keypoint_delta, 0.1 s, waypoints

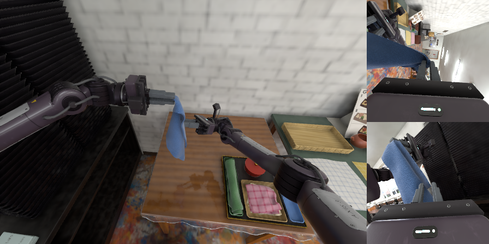R -1 421 427, -90 -34 -26, -36 31 88, 20. L -37 253 360, 100 9 -2, 9 -100 -1, 10. Base. Head 6 44. Camera 1453, 0 70 72, 100 0 0

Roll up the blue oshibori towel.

R498502502497505502504493497 L500500500499505501500496500 B500500500 E500502
